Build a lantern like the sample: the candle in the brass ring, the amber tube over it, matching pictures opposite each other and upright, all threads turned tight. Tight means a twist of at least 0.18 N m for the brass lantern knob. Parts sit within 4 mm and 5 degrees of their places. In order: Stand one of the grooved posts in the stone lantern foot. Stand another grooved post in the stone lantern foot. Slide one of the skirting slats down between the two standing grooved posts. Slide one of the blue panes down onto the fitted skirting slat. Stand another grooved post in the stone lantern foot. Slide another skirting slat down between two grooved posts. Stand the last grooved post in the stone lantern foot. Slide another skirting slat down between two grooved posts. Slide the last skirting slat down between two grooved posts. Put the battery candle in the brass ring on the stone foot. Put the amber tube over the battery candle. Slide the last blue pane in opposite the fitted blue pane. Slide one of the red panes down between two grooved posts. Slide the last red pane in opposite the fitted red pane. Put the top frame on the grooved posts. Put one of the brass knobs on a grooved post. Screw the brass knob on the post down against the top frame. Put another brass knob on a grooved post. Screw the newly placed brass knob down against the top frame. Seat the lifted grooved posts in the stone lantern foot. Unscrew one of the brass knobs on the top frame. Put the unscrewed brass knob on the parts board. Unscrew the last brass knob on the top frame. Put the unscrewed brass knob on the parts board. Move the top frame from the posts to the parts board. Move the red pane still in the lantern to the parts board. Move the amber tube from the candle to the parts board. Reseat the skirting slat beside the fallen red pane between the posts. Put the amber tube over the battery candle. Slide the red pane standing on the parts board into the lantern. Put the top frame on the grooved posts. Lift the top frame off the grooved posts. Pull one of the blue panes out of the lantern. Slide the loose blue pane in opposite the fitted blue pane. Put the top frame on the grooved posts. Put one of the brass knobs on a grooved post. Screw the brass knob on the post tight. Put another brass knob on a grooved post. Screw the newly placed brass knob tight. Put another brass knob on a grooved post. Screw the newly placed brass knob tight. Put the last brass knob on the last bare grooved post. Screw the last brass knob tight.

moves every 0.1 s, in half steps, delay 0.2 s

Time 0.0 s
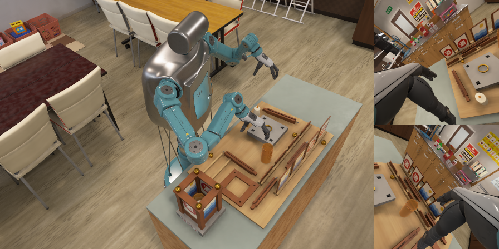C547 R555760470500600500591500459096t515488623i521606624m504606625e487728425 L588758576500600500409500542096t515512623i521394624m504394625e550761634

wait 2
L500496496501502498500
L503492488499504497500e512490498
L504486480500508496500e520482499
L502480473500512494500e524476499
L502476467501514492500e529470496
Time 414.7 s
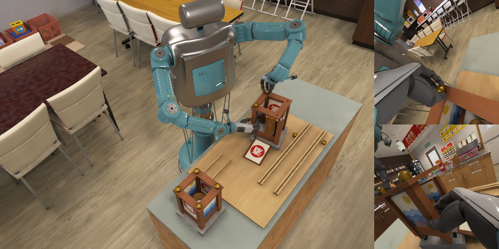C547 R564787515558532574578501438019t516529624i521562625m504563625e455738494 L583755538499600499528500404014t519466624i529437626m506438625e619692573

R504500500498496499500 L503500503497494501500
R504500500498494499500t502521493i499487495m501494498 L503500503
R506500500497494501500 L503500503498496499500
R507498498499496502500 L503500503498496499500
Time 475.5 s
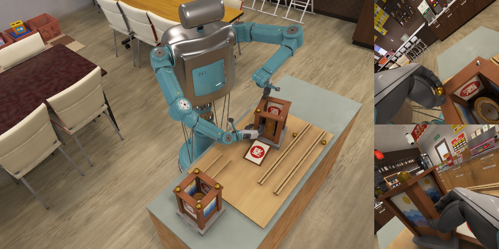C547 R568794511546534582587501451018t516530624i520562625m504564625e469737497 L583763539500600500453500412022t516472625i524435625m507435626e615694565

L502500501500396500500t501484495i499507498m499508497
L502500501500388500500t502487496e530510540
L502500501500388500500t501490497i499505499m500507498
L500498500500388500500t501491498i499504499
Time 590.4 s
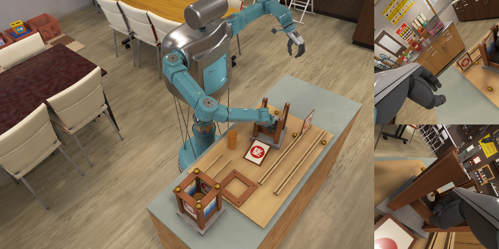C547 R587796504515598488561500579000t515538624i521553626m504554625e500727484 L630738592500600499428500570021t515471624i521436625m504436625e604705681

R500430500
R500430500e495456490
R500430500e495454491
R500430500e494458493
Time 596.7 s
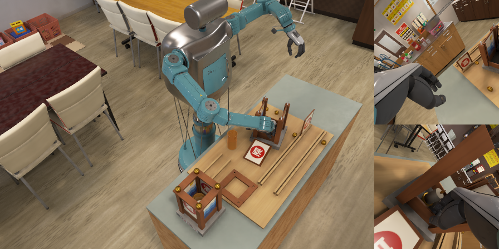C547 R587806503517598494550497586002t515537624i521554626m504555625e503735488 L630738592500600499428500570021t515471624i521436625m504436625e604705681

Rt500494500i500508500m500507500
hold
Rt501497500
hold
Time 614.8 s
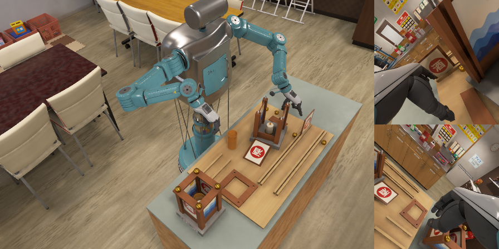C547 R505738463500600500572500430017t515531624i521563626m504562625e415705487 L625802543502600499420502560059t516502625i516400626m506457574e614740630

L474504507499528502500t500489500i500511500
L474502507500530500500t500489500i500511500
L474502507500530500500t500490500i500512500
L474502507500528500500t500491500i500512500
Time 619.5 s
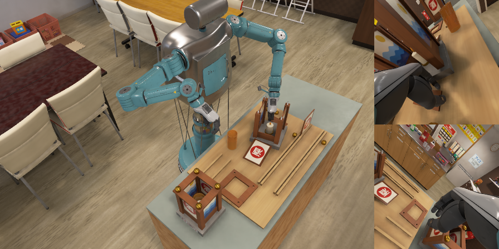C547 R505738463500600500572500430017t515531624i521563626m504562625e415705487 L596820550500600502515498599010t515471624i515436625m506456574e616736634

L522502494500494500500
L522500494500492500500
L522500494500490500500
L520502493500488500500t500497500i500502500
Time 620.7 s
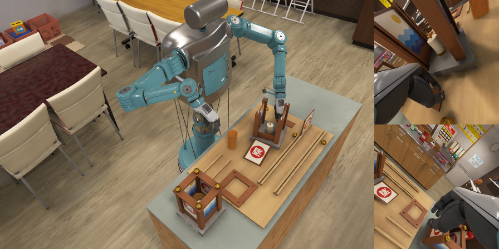C547 R505738463500600500572500430017t515531624i521563626m504562625e415705487 L608820546499600502493498600003t516466623i516440624m506456570e615738634

L519502495500482500500t499502500i499498500m500500501
L512502496m500500502
L505502498501496498500t499502500
Li500499500m500500502
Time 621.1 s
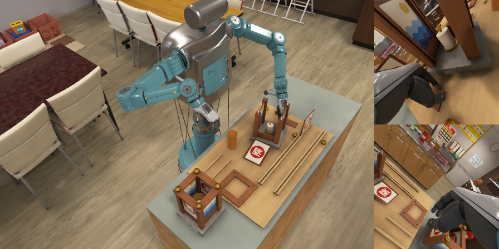C547 R505738463500600500572500430017t515531624i521563626m504562625e415705487 L613820545499600502478498598005t516467624i516439625m506456568e614740633

Lt500503501i500497501m500500502
Lt499503501i500498501m500500502
Lt499504501m500500502
L499500502m500500502
L496494500t499501500i499498500m500500502
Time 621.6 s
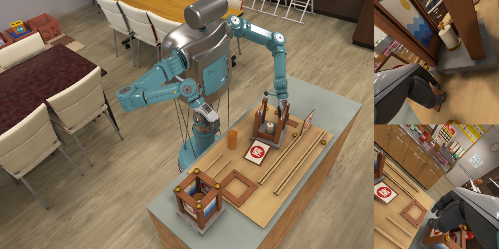C547 R505738463500600500572500430017t515531624i521563626m504562625e415705487 L613820545499600502476498597010t515471624i516436625m507456571e614741633

L493486497t500499500m500500502e504488500
L495470496
L496456499
L500450500i500501500
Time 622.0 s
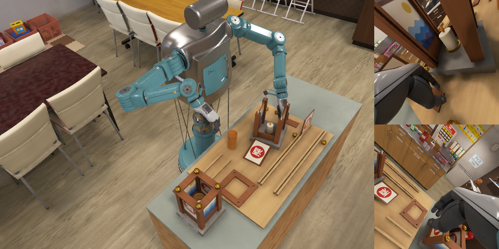C547 R505738463500600500572500430017t515531624i521563626m504562625e415705487 L612818545499600502476498597012t515472625i515435625m507457574e614740633

L500452500
L501470498
L500490500
hold
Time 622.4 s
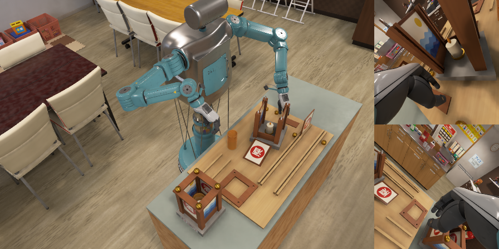C547 R505738463500600500572500430017t515531624i521563626m504562625e415705487 L612808544499600502476498597011t515471625i515435625m507457574e616735635

hold
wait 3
L507468516500494500500
L513436533500490500500
L518418548498484499500
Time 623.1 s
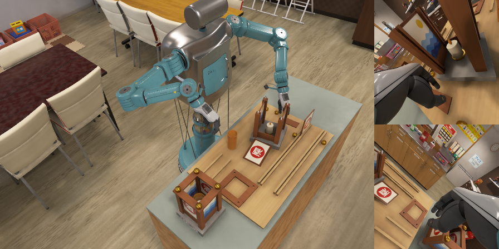C547 R505738463500600500572500430017t515531624i521563626m504562625e415705487 L612807545499600502476498597011t515471625i515435625m507457574e617735635

L520416557500480500500
L523416561500480500500
L523416561500480500500e496448565
L523416561500480500500
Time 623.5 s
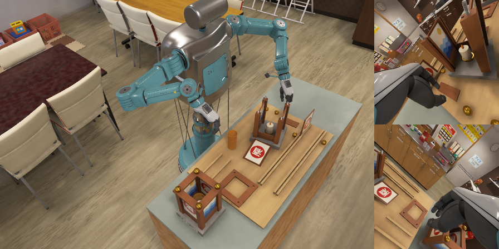C547 R505738463500600500572500430017t515531624i521563626m504562625e415705487 L616790555499600501464498593011t515471625i515435625m507457574e618727647

L523416561500480500500
L523416561500480500500
L523414561500480500500
L523414561500480500500
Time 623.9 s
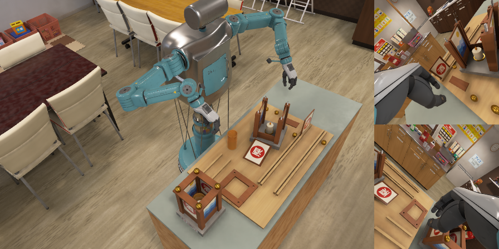C547 R505738463500600500572500430017t515531624i521563626m504562625e415705487 L621772568500600500450500587011t515471625i515435625m507457574e616717661

L523414561500480500500
L523416561500478500500
L522418558500480500500
L520426553500482500500
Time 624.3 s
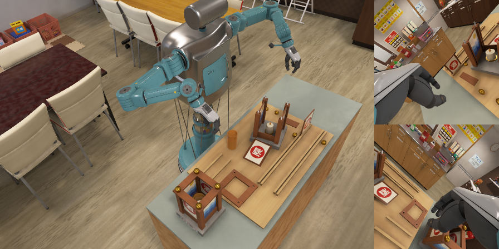C547 R505738463500600500572500430017t515531624i521563626m504562625e415705487 L626753582500600500438500578011t515471625i515435625m507457574e610709673

L515440543502486501500
L509466525502492501500
hold
hold
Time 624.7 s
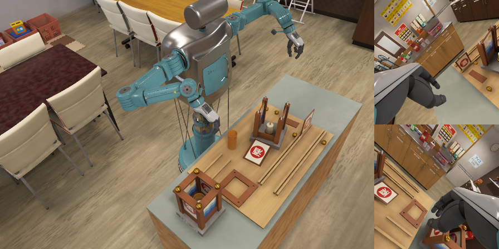C547 R505738463500600500572500430017t515531624i521563626m504562625e415705487 L630739592500600500429500570011t515471625i515435625m507457574e605705680

hold
hold
hold
B500505500
B500515500
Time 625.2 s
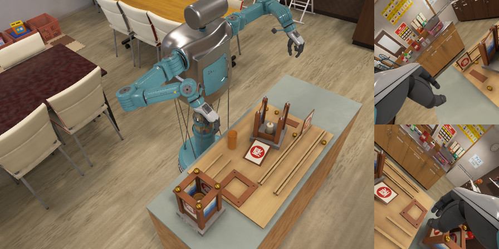C547 R505738463500600500572500430017t515531624i521563626m504562625e415705487 L630738592500600500429500570011t515471625i515435625m507457574e604705681

B500526500
B500536501
B500545501
B500553500
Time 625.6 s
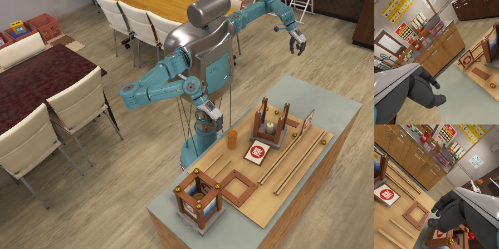C547 R510738468500600500572500430017t515531624i521563626m504562625e420705491 L636738598500600500429500570011t515471625i515435625m507457574e609705685

B500558500
B500562501
B499565501
B499566501
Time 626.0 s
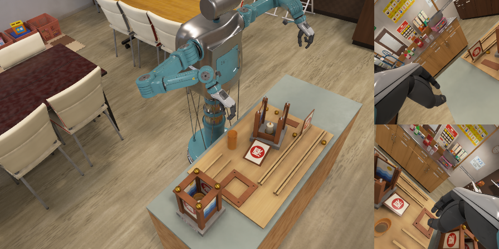C547 R527738486500600500572500431017t515531624i521563626m504562625e435705507 L652738615500600500428500570011t515471625i515435625m507457574e624705701

B500565500
B500562500
B500558501
B500552501
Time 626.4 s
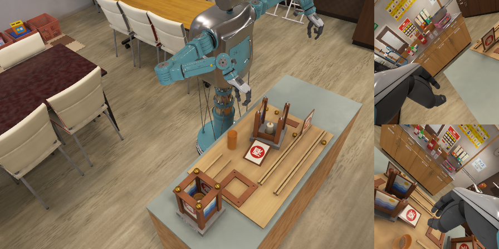C547 R545738504500600500572500431017t515531624i521563626m504562625e456705528 L670738634500600500428500570011t515471625i515435625m507457574e644705722

B500544500
B500536500
B500526500
B500516500
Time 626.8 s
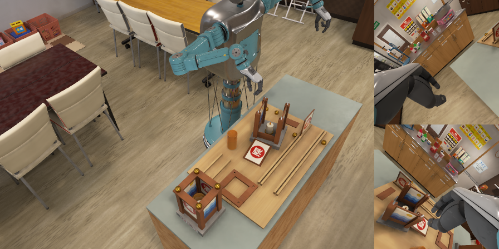C547 R563738523500600500572500431017t515531624i521563626m504562625e472705544 L688739653500600500428500570011t515471625i515435625m507457574e660705739

hold
hold
B500500500
Rt500498501i500503501m500499499
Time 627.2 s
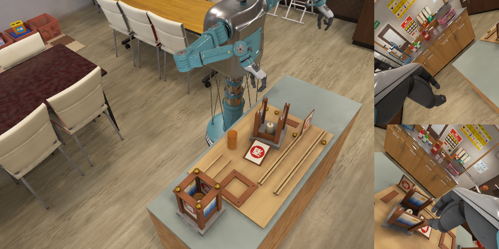C547 R567738527500600500572500431017t515531624i521563626m504562625e478705550 L692739657500600500428500570011t515471625i515435625m507457574e665705745

Rt499489502i499514502m501490492
Rt500473502i497529501m502482475
Rt500464500i495536498m502484461
Rt500467497i495529496m502492461
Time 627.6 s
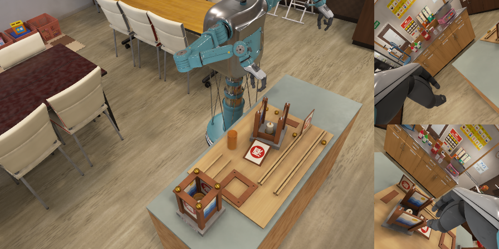C547 R567738527500600500572500431024t515525626i521571628m504556620e478705550 L692739657500600500428500570011t515471625i515435625m507457574e665705745

Rt500480496i497516496
Rm500500489
Rm500500496
hold
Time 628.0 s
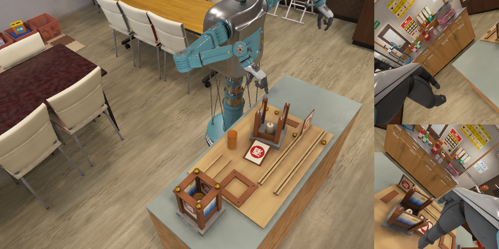C547 R567738527500600500572500431070t515490624i516604624m506544577e478705550 L692738657500600500428500570011t515471625i515435625m507457574e665705745

Rm500500499
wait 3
R529514509500514500500t500508501i499496501
R559528519500528500500t500514501i499490501
R579536524500536500500t501515500i500487501
